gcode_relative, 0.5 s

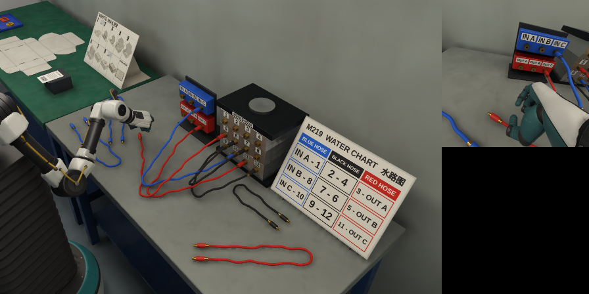R 493 -338 941, 25 32 -91, 79 -62 0, 10, tips 18 29 107, 17 65 108, 7 44 74, -10 40 66, -22 39 59. Base. Camera -603 -1311 2010, 68 37 -64, 48 -88 1

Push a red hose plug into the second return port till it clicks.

G91 G1 X0.1 Y4.3 Z-28.9 A0.1 B-0.1 C1.7 S10.3
